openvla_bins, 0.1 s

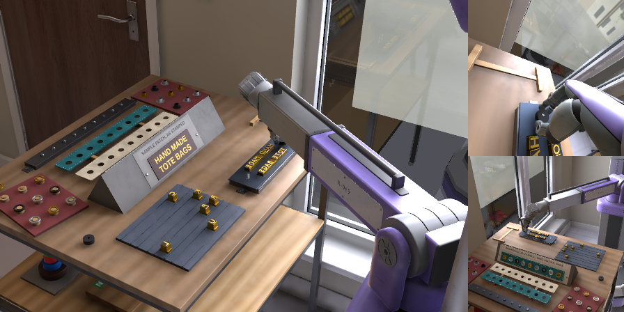R 144 -50 1853, -1 83 56, 90 -23 36, 20, tips 16 29 122, 25 63 123, 7 64 122, -8 28 65, -17 31 57. Base. Camera 1021, 1 -83 -55

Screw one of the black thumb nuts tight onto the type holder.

128 129 128 127 162 152 15 128 128 128 128 128 128 128 128 128 128 128 128 128 128 128 128 128 128
